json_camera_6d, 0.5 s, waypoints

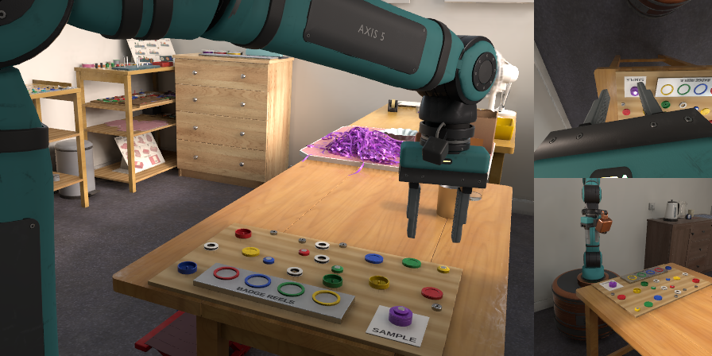R 235 74 738, -2 96 28, -97 -9 21, 49. Camera 508, 3 -96 -29
{"arm": {"position": [0.235, 0.074, 0.738], "rotation": [-0.224, 0.271, -0.936, -0.974, -0.086, 0.208], "gripper": 0.049}}

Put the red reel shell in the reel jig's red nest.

{"arm": {"position": [0.128, 0.059, 0.923], "rotation": [-0.224, 0.277, -0.934, -0.974, -0.092, 0.207], "gripper": 0.049}}
